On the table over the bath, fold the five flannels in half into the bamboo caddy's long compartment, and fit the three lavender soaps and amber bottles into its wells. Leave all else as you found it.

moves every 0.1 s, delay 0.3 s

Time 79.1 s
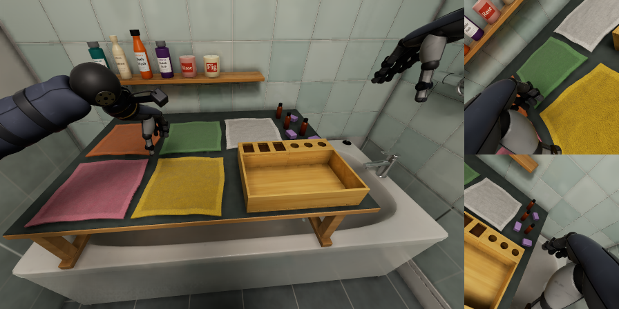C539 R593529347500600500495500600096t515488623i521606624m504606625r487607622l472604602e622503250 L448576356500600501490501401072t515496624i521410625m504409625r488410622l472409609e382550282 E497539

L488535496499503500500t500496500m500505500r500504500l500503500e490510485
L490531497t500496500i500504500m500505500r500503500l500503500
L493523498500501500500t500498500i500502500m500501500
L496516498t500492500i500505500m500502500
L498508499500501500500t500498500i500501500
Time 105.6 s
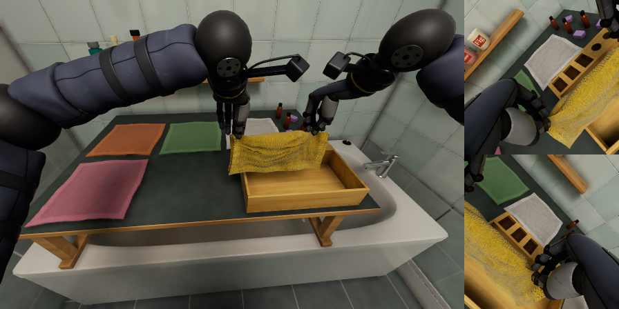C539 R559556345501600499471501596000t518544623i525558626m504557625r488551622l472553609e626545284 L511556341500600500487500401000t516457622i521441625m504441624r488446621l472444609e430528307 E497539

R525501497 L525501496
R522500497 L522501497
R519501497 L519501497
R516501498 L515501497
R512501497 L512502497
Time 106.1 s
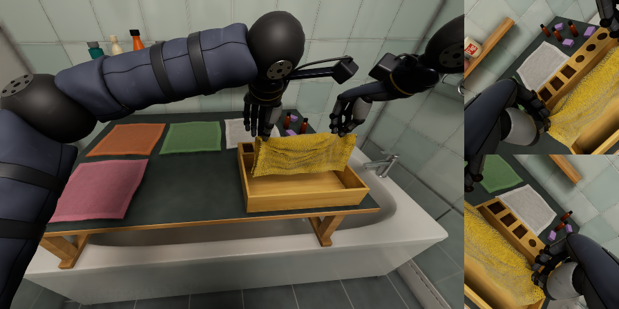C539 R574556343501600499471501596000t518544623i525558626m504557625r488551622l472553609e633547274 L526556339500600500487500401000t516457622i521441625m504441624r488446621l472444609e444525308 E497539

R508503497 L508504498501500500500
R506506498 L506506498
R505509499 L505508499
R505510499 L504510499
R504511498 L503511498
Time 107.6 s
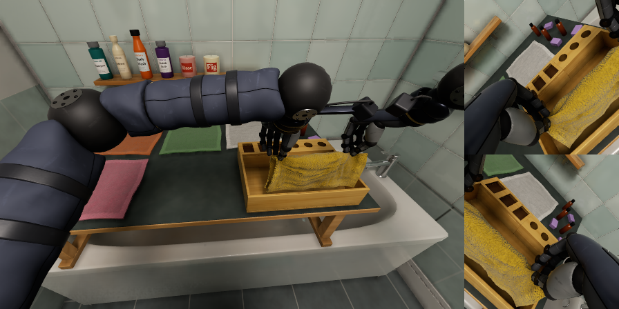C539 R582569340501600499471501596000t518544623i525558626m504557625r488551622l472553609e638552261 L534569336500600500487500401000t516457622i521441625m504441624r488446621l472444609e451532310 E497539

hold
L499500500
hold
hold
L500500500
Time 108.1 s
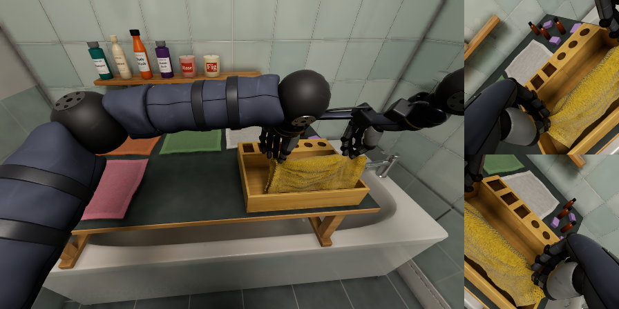C539 R582570339501600499471501596000t518544623i525558626m504557625r488551622l472553609e638552261 L534570335500600500487500401000t516457622i521441625m504441624r488446621l472444609e450532310 E497539

hold
hold
hold
hold
hold
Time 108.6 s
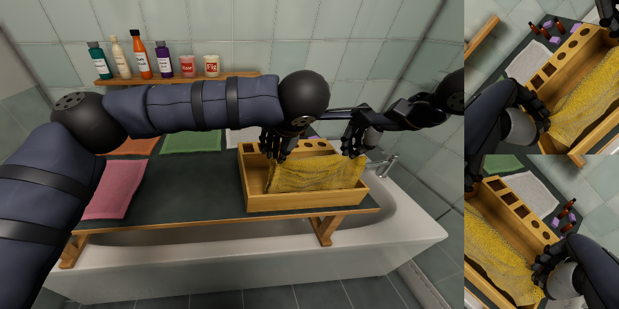C539 R582570339501600499471501596000t518544623i525558626m504557625r488551622l472553609e638552261 L534571336500600500487500401000t516457622i521441625m504441624r488446621l472444609e450532310 E497539

hold
hold
hold
hold
hold
R500502498 L500502499e499496499
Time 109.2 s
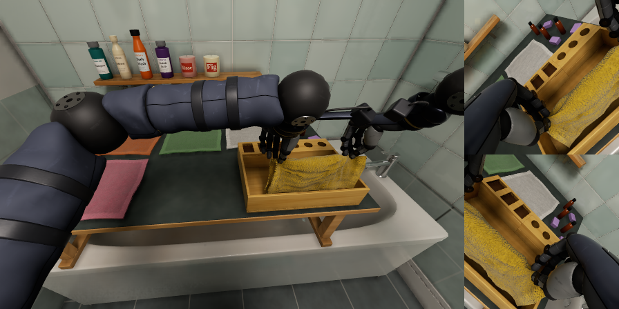C539 R582570339501600499471501596000t518544623i525558626m504557625r488551622l472553609e638552261 L534571336500600500487500401000t516457622i521441625m504441624r488446621l472444609e450532310 E497539

R500504497501500500500 L499504497e499499500
R500507496 L499506496e498503501
R499510496 L499509496499500500500e498504501
R499511496500501501500 L499511497
R499511498 L499511498
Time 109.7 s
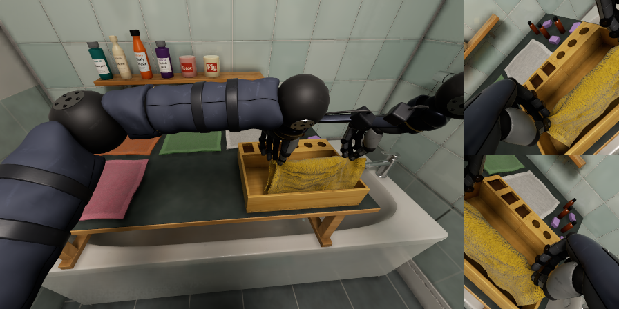C539 R582572338501600500471500596000t518544623i525558626m504557625r488551622l472553609e639552259 L534572335500600500487500401000t516457622i521441625m504441624r488446621l472444609e450532311 E497539

R499510500 L499510499
R499510501501500500500 L499509502
R500509505 L499509506501500500500
R500509509 L499509509
R499508512501500500500 L499508511501500500500
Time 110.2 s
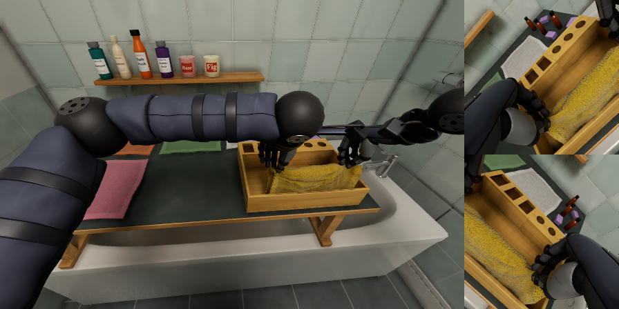C539 R581578338500600501472499596000t518544623i525558626m504557625r488551622l472553609e640553256 L534578334500600500487500401000t516457622i521441625m504441624r488446621l472444609e450535311 E497539

R498507513 L498508513
R499507512501500500500 L498507512501500500500
R499508510501500500500 L499507511
R499507510502500500500 L499507510502500500500
R499507510 L499507510
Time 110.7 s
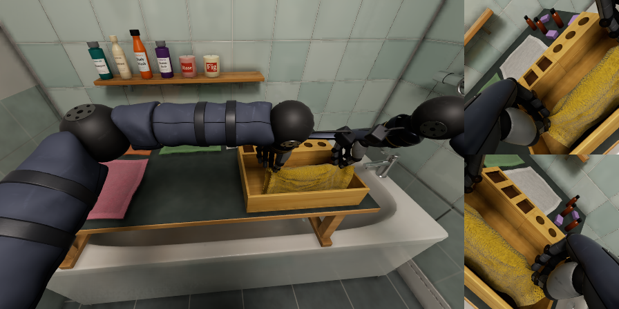C539 R581582344500600502472498596000t518544623i525558626m504557625r488551622l472553609e639554260 L533583340500600501487501401000t516456622i521441625m504441624r488446621l472444609e449538312 E497539

R499507510502500500500 L499507510502500500500
R499507510502500500500 L499508510
R499507510 L499508510502500500500
R499508510502500500500 L499508510
R499508510 L499508509501500500500
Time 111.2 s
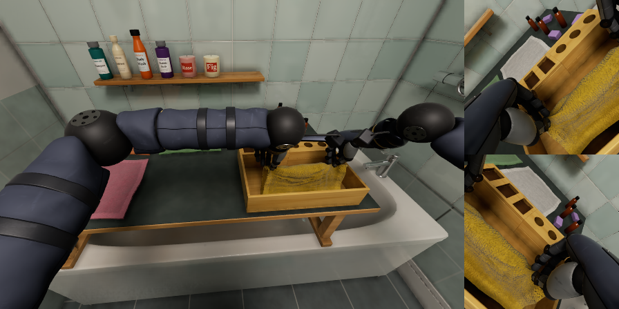C539 R580587349500600505472495596000t518544622i525558626m504557625r488551622l472553609e638556263 L533587346500600504487504401000t516456622i521441625m504441624r488446621l472444609e449541312 E497539

R500508510501500500500 L499508509
R499508509501500500500 L499508509502500501500
R499509509502500500500 L499509509
R500509509 L499509509501500500500e499501500
R499509509502500500500 L499509509502500500500
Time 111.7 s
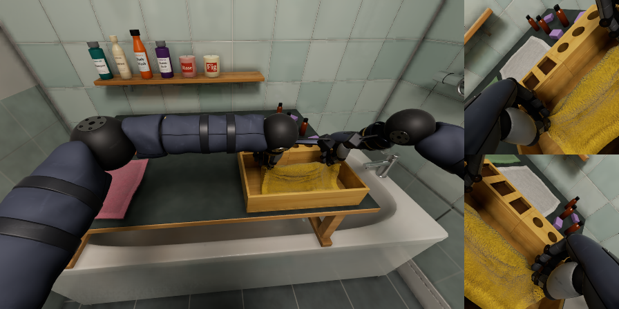C539 R580591355499600507472493596000t518544622i525558626m504557625r488551622l472553609e637557266 L533591351499600507487507401000t516456622i521441625m504441624r488446621l472444609e449544313 E497539

R499509509 L499508509
R499509508502500500500e499499503 L499510508501500500500i499519493
R499509508 L499510508502500500500
R499509508502500500500 L499510508502500500500m500506498
R499511507 L499510507502500500500t503474487
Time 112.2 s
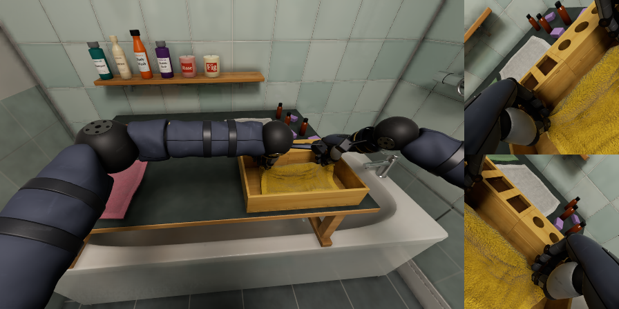C539 R580596360499599510472490595000t518544622i525558626m504557625r488551622l472553609e636559268 L532596356499600509487509401000t516456622i521441625m504441624r488446621l472444609e449545313 E497539

R500510507502500500500 L499510507
R500509506 L500509506501500500500i499519492m501506497r500501500l500501500
R499509504501500501500 L500508504502500500500m501507497
R499507503 L500507503t503474486i499520492
R500504502501500500500 L499505502
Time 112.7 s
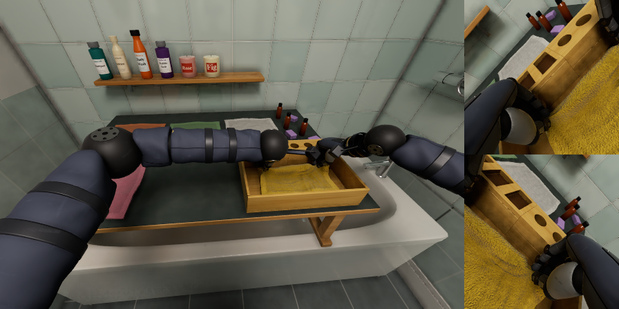C539 R579602364499599513472487595000t518544622i525558626m504557625r488551622l472553609e635560270 L532602361499599512487512402000t516456623i521441626m504442624r488446621l472444609e450549313 E497539

R500503502 L499505502
Lt503473486
hold
hold
R501502500 L499503501
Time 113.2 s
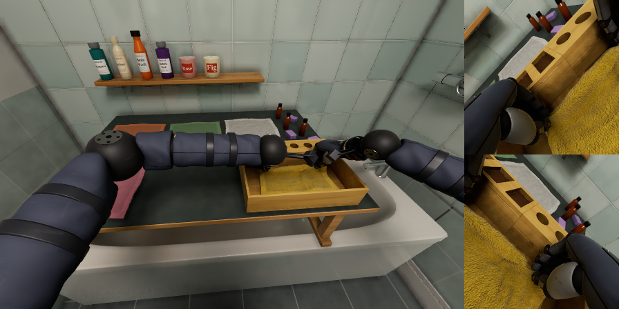C538 R579604366499599515472485595000t518544622i525558626m504557625r488551622l472553609e635561271 L532604362499599515486514402000t516457623i520441626m504442624r488447621l472445609e450551314 E497539

R501502499t500517492i496486495m500494497r500502500l500502500 L499502500499500500500t502481491i500515494m500504498r500499500l500499500
R500501499500500500500t498502499i496495498m500499499r500507500l500506500 L499501500500500500500t500497499i500506498m500501500r500495500l500495500
R500500498t497491502i497501500m500503500l500507500 L499500499t499509501i500500499m500497500r500493500l501493500
R500500497t498486502i498505499m500506500r500508499l500509500 L499500498500499500500t499513501i500496499m500495500r500491500l500493500
R500500497501500500500i499504500m500504501r500505500l500505500 L499500498i501497500m500497501r500496500l500496500
R500500497t500490500i500507500m500506500r500508500l500508500 L499500498501500500500t500510501i500494501m500492501r500494500l500494500
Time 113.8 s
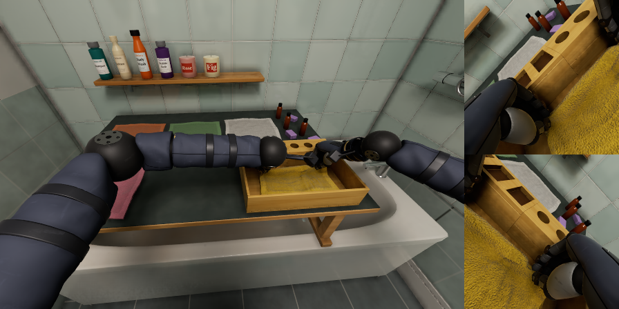C539 R579604365499599515472485595000t517543623i522558626m504557625r488555622l472557609e635561269 L532605361499599515486515402001t516458623i521441626m504442625r488444621l472442609e450551313 E497539

Rt500496500i500504500 L500500498t500505501m500492501l500495500
R500499499 L500500498t500502500i500497500m500494500
hold
hold
Lm499499500
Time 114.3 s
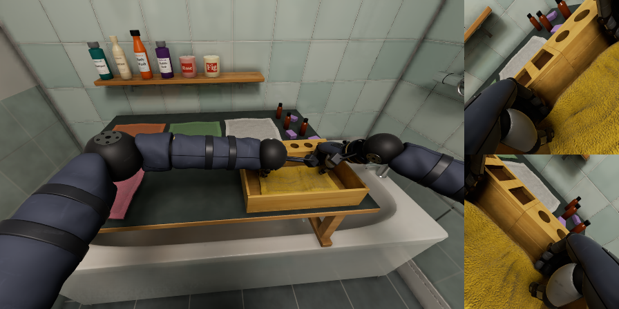C539 R579605363499599516472484595023t515528624i521565625m504565625r488565621l472568609e636561268 L532605360499599516487516402023t515473625i521435626m504433625r488434621l472433609e450551313 E497539

Lm499500500
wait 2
Rm500501500r500501500 L500499500t500501500l500499500
R500499499t500499500i500502500m500502500r500502500l500501500 L500498500t500502500i500499500m500499500r500499500l500498500
R500497499 L500496500
R500494499t500497500i500502500m500502500r500502500l500502500 L500494499t500502500i500498500m501498500r500498500l500498500
R499492498t500498500 L500492498i500498500r500498500
R499490498499500499500t500497500i500502500m500502500r500502500l500503500 L500490498499500500500t500502500i500497500m500498500r500497500l500498500
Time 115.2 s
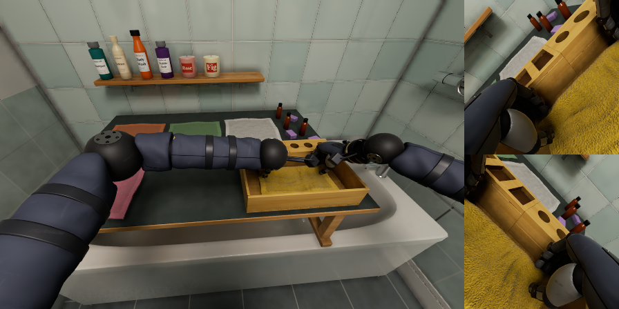C539 R580604363499599516472484595025t515527624i521567625m504567625r488567621l472569609e636561268 L532604360499599516487516402025t515473624i521434625m503433625r488433621l472431609e449550313 E497539

R500487499l500502500 L500488499i500498500m500499500
R500486499498500500500t500497500i500503500m500503500r500503500l500503500 L500486499498500500500t500503500i500497500m500498500r500497500l500497500
R499485499 L499484499m500498500e499489499
R498483499498500500500t500496500i500504500m500504500r500504500l500504500 L499482499498500500500t500504500i500497500m500497500r500497500l500496500e500488499
R498480499497500500500t500497500 L499480499498500500500e498488498
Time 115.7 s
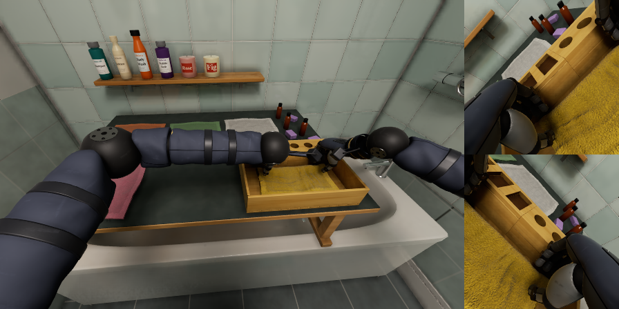C539 R580599362499599515472485595031t515524624i521569625m504570625r488570621l472572609e636559268 L532599359499599515487514402030t515476624i521430625m504430625r488430621l472428609e449548313 E497539

R498477499497500500500t500496500i500503500m500503500r500503500l500503500 L498478499497500499500t500504500i500496500m500496500r500496500l500496500
R497475499497500499500i500502500m500502500r500502500l500502500 L497475499496500499500
R496473499496500499500t500497500i500503500m500503500r500503500l500503500e496489511 L496472499496500500500t500503500i500497500m500497500r500497500l501497500
R496473499496500500500 L496474499496500500500m500498500
R497476499497500500500t500498500i500502500m500502500r500502500l500502500 L497476499497500500500t500502500i500498500m500498500r500498500l500498500
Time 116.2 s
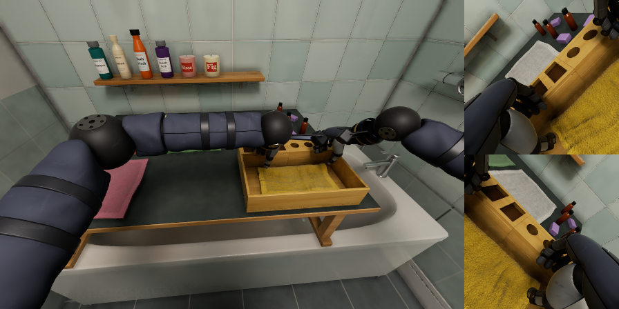C539 R579587362499599510472490595040t515519624i521574625m504575625r488575621l472577609e634557272 L531587358500600510487510401040t515481624i521425626m504425625r488425622l472423609e448541312 E497539

R498482500497500500500 L498482499498500500500
R498487500 L499487500498500500500
R499493500 L499493500
hold
hold
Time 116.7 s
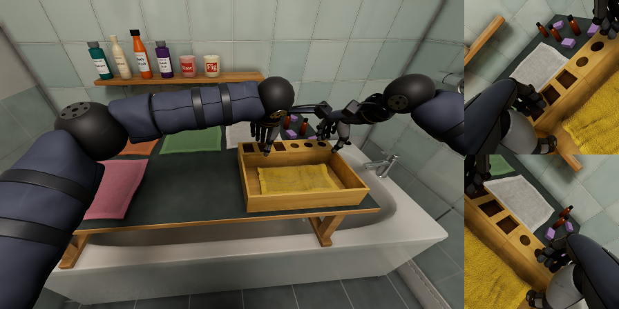C539 R577575361500600504472496596046t515516624i521577625m504577625r487578621l472580609e632553276 L530575358500600504487504401046t515483624i521423626m504422625r487422621l472420609e448536311 E497539

hold
B500500501
B500500509
B500500523
R498500500 L498500501 B500500539
B500500553
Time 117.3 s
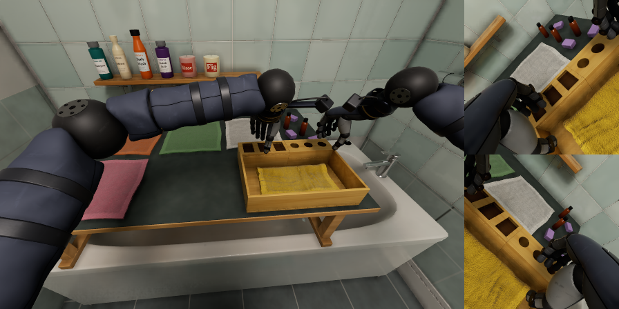C539 R577574361500600504472496596046t515516624i521577625m504578625r487578621l472580609e632553276 L530574358499600503487503401046t515483624i521422626m504422625r487422621l472420609e448535311 E497539

R497499501 B500500562
L498500500 B500500567
R499499500 B500500568
B501500566
B501500558
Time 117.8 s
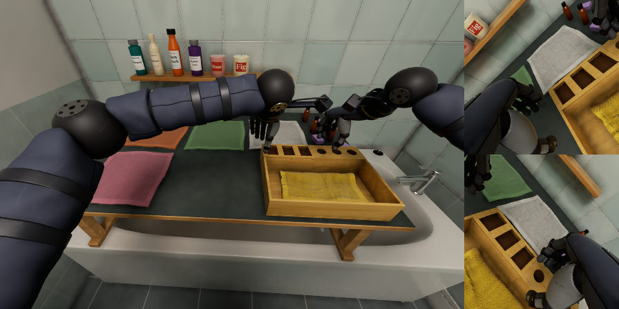C539 R577574361500600504472496596046t515516624i521577625m504578625r487578621l472580609e630553280 L529574358499600503487503401046t515483624i521422626m504422625r487422621l472420609e445536310 E497539

B501500548
R501500499 L501500499 B501500534
L502499498 B501500518
R502500499500500500500
R503500499 L502500499
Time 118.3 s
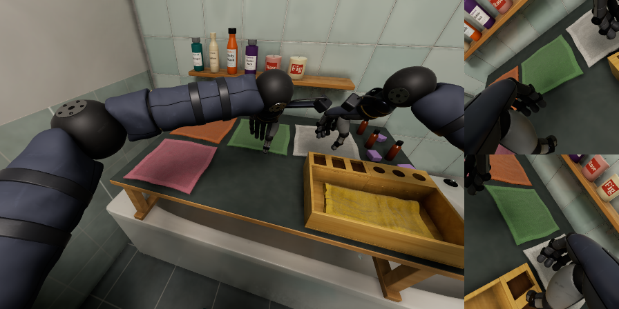C539 R576574361500600504472496596046t515516624i521577625m504578625r488578621l472580609e631553278 L529574358500600503487503401046t515483624i521422626m504422625r487422621l472420609e447536311 E497539

L501500500
hold
hold
hold
hold
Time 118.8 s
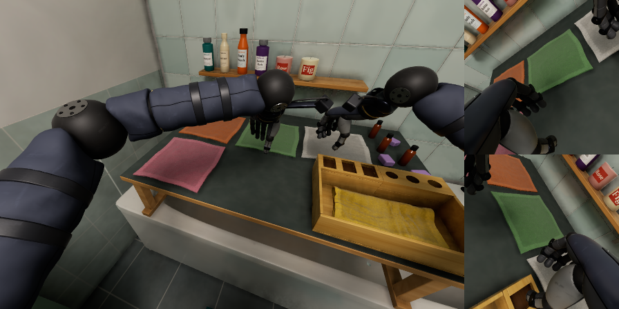C539 R577574361500600504472496596046t515516624i521577625m504578625r488578621l472580609e632553277 L529574358499600503487503401046t515483624i521422626m504422625r487422621l472420609e448536311 E497539

R493500501500501500500 L493500503500501500500
R484500503500502500500i500501500r500501500l500501500 L485500506500502500500t500501500
R474500504500503500500 L475500510500503500500
R467500505500504500500t500499500m500501500 L467501513500504500500
R461501506500505500500 L461501515500506500500
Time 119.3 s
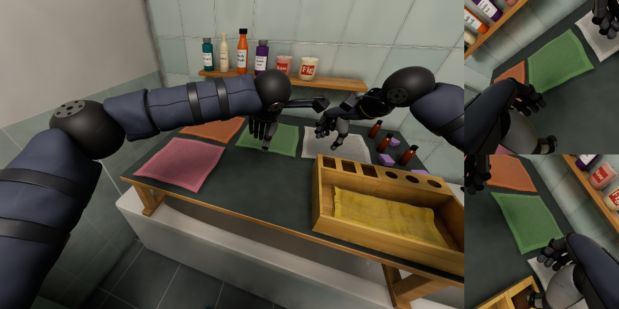C539 R574574362500600504473496596046t515516624i521577625m504578625r487578621l472580609e630553279 L526574359499600504485503401046t515484624i521422626m504422625r487422621l472420609e445536312 E497539

R457502508500506500500 L458502516499506500500t500501500i500499500m500499500r500499500l500499500
R457503508500506500500 L457503516499506500500e463506493
R458503507500506500500 L458503516500506500500e466506492
R459504506500506500500 L460504515500505500500e467507490
R459505506500505500500t501499500i500501500m500501500r500501500l500501500e470496525 L461505515500505500500i500499500r500499500
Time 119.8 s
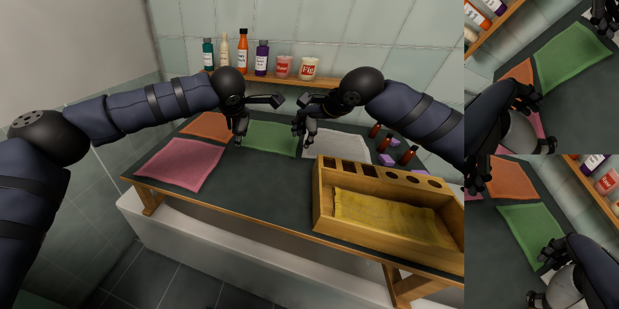C539 R553575365500600503483497598048t514516624i521578625m504578625r487579621l472581609e620552293 L506575367500600503476503403048t515485624i521422626m504422625r487421621l472419609e426540309 E497539

R460505507500505500500e469495523 L461505515500505500500
R462506507500505500500t500499500i500501500r500501500e468495521 L462506514500505500500t500501500m500499500l500499500
R463506506500504500500e468497519 L463506513499504500500
R463506506500504500500t500499500i500501500r500501500l500501500 L464506513500504500500
R464508506500504500500 L465506513500504500500
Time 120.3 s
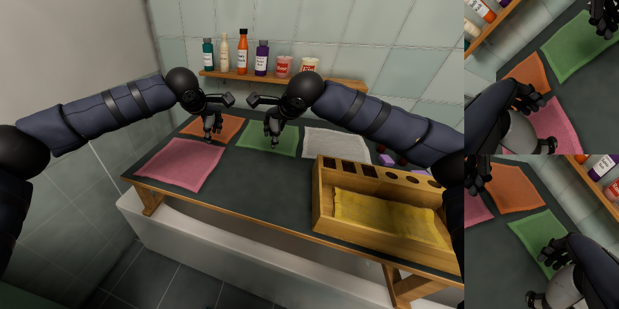C539 R531578369501600503493497600049t515515624i521579625m504579625r487579621l472581609e603549307 L484578375500600503466503406049t515485624i521421625m504421625r487420621l472419609e411544304 E497539

R465508505500504500500m500501500 L466509512500504500500i500499500r500499500
R467507505500504500500 L468508512500504500500
R468508505500503500500t500499500 L468508511500503500500t501501500m500499500l500499500
R468509505500503500500 L469508511500503500500
R468509505500503500500 L470509511500503500500
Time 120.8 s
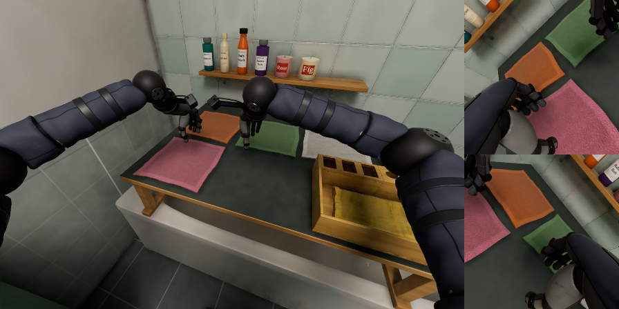C539 R511582372501600502501498600051t515514624i521580625m504580625r487580621l472582609e584550315 L465582382500600503459503409050t514486624i521420625m504420625r487420621l472418609e402549300 E497539

R469510505500503500500 L471510510500503500500
R471512505501503501500e471501504 L472512509500503500500e494503495
R472514504501502501500 L473514509500502500500e495506497
R474515504500502500500 L473516508500502500500e496510497
R474519504500502500500 L475519507500502500500e497511498
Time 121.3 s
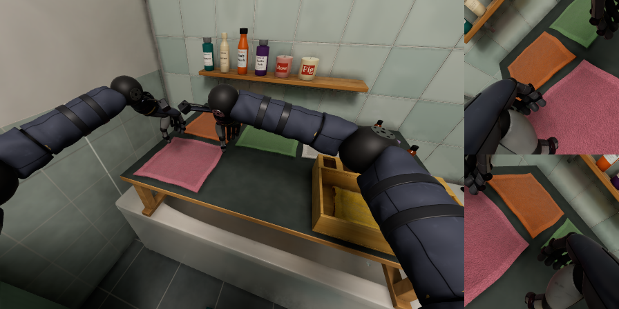C539 R494588375501600502507498600052t515513624i521580625m504580625r487580621l472582609e567551319 L448588388501600502453502412052t515486624i521420625m504420625r487419621l472417609e398553297 E497539

R475520504501502500500 L476519507500502500500e498510498
R478519504 L479518506e499508499
R482516503500501500500 L483516505500501500500
R487512501500501500500 L488513503
R491508501 L492508502501501500500
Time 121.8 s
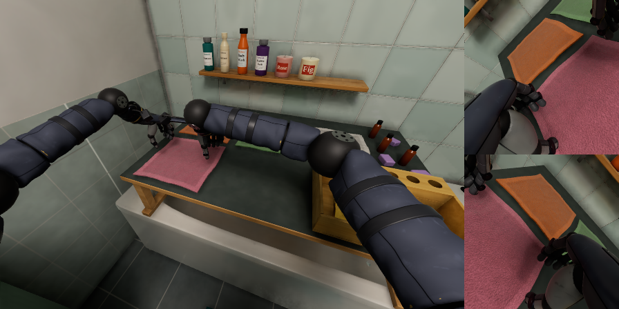C539 R480598378501600502510497599052t515513624i521580625m504580625r487580621l472582609e552555319 L435597392501600502450502413052t515486624i521420625m504420625r487419621l472417609e397558296 E497539

R496504501 L496504501
hold
hold
hold
hold
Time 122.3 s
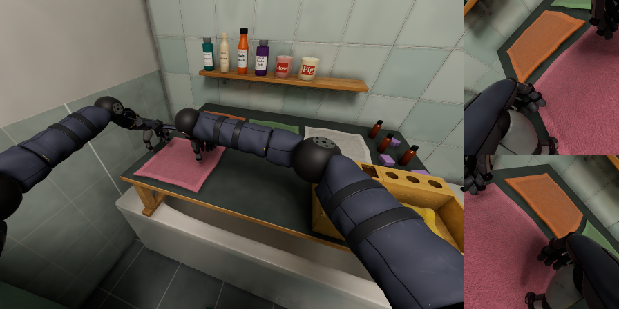C539 R476602378501600502511498599052t515513624i521580625m504580625r487580621l472582609e547557318 L431602393501600503449503414052t515486624i521420625m504420625r487419621l472417609e397560296 E497539

R500501499 L501501500
R501503499 L501502499
R502504500500501500500 L502504499
R503505500 L502506500
R503507499 L503507500
R503508499 L504508499499500500500
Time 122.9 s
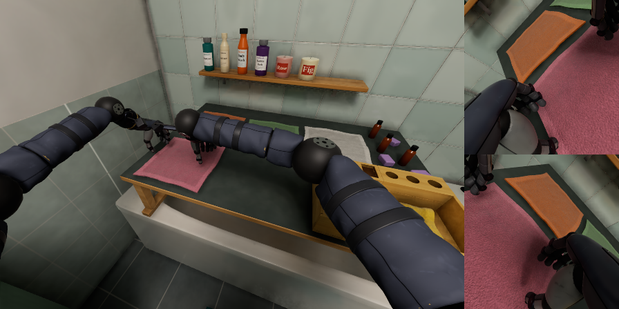C539 R476603378501600502511497599052t515513624i521580625m504580625r487580621l472582609e547558318 L431602393501600503449503414052t515486624i521420625m504420625r487419621l472417609e397561296 E497539

R503508499 L505508499
R504508499500501501500 L504508499
R503507499 L503507499500501500500
R503506499 L502506500
R502504499 L502504500
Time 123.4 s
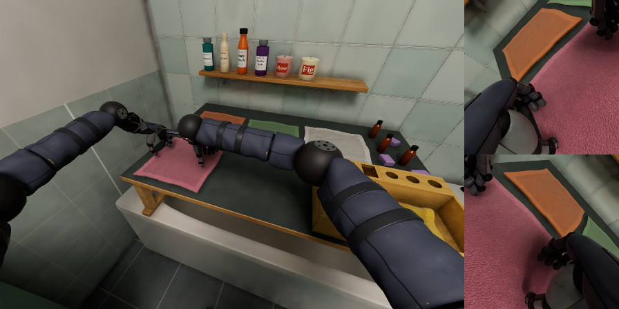C539 R478607378501600502512497599052t515513624i521580625m504580625r487580621l472582609e549560318 L433606393501600502449502414052t515486624i521420625m504420625r487419621l472417609e397563296 E497539

R502503499 L502503500
hold
hold
hold
R500501500 L500501500
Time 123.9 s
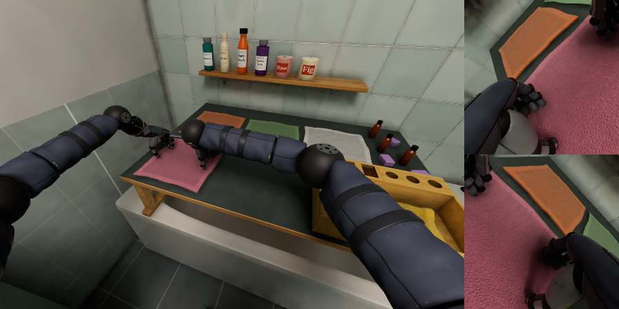C539 R479609377500600502513498599052t515513624i521580625m504580625r487580621l472582609e550562318 L434609393501600502448502414052t515486624i521420625m504420625r487419621l472417609e398564296 E497539

R500502500 L500502500
R500503500 L500503500
R500503500 L500503500
R500503500 L500503500
R500503500 L500503499
R500504500 L500503500
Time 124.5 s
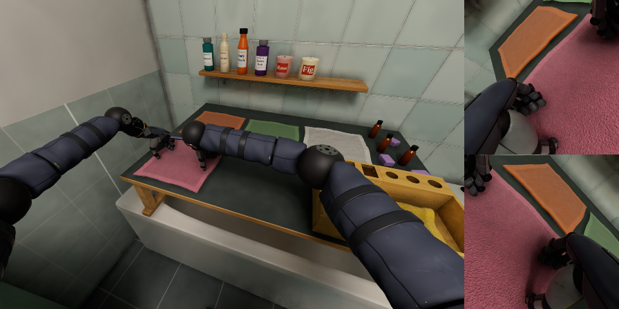C539 R479610377500600502513498599052t515513624i521580625m504580625r487580621l472582609e550562318 L434610393501600502449502414052t515486624i521420625m504420625r487419621l472417609e398564296 E497539

L500503500t500501501
hold
L500504500
Ri500501500m501500500
Lt500501500i499499500
R500504501
hold
Rt500503500i500499500m500499500r500495500l500495500 Lt501498500i500501500m500501500r500506500l500506500
Rt501508500i500496500m500498500 Lt501493499i500504500m500502500
